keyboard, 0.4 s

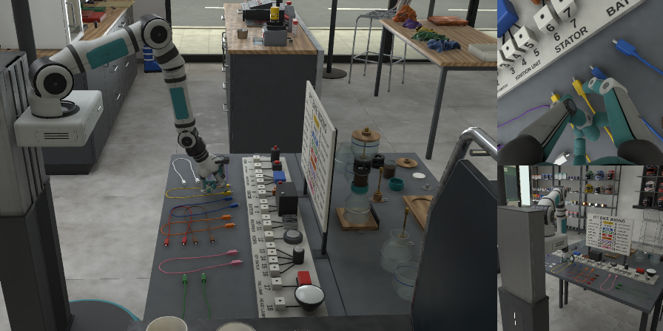R -82 988 1837, 50 86 7, -86 50 -13, 38, tips 0 28 99, 19 -6 146, 16 21 108, -16 21 108, -19 -6 147. Base. Camera 1022, 1 44 90, 100 -2 0

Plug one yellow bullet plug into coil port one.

> d5 f14 w1
